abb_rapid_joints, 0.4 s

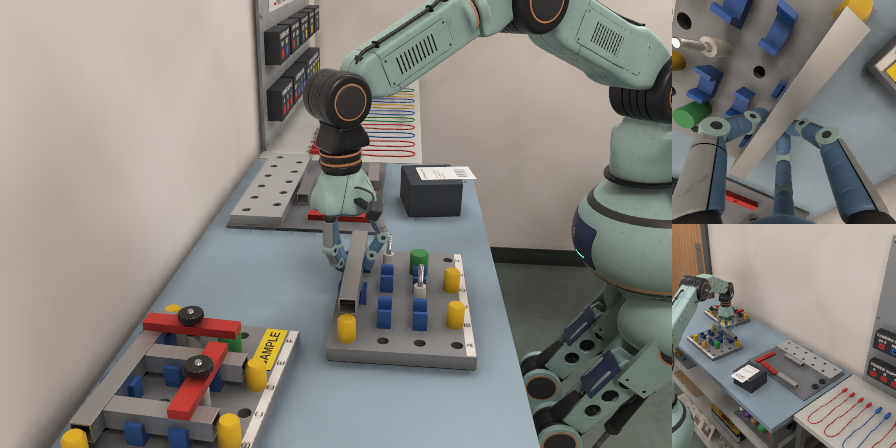R joints -35 51 58 -3 68 32, 507 377 925, -6 0 -100, 100 7 -6, 18, tips 0 -28 147, 3 7 146, -14 7 143. Torso joints 277. Base. Camera 425 1221 1370, 11 -91 -41, -99 -12 0
MoveAbsJ [-35.2,51.3,57.7,-2.7,67.5,31.9], vmax, fine, tool0;
g_MoveTo 18.2;
Set_thumb [0.0,-28.4,147.3];
Set_index [2.6,7.2,145.6];
Set_middle [-13.5,6.9,143.4];
Set_torso [276.5];
Set_base [0.0,0.0,0.0];

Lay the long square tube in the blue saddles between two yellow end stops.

MoveAbsJ [-35.1,52.1,58.5,-2.7,66.0,31.9], vmax, fine, tool0;
g_MoveTo 3.1;
Set_thumb [0.0,-13.3,141.3];
Set_index [1.5,-6.9,141.3];
Set_middle [-14.9,3.3,143.1];
Set_base [0.0,-0.1,0.0];
